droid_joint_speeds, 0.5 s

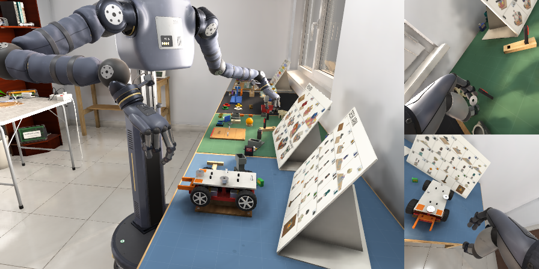R joints 9 69 -24 117 51 -53 24, 471 -331 942, 0 0 -100, 97 26 0, 36, tips 15 21 124, 24 72 125, 6 72 125, -10 40 66, -21 40 59. L joints -33 39 64 53 84 -67 -78, 130 736 802, 0 0 -100, -99 -10 0, 18, tips 14 -28 124, 24 -60 126, 6 -61 125, -10 -40 65, -21 -39 59. Torso joints 779. Base. Camera 996 -686 1216, -68 66 -33, 70 72 0

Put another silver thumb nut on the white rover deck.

[0.00, 0.00, 0.00, 0.00, 0.00, 0.00, 0.00, 0.63, 0.000, 0.000, 0.000, 0.000, 0.000, 0.000, 0.000, 0.000, 0.000, 0.000, 0.000, 0.000, 0.000, 0.000, 0.000, -0.15, 0.01, 0.12, 0.24, 0.01, -0.10, 0.21, 0.98, 0.000, -0.006, -0.002, -0.001, 0.006, -0.001, 0.001, 0.005, -0.003, 0.000, 0.000, -0.008, 0.002, -0.002, -0.006, 0.000, 0.000, 0.000, 0.000]
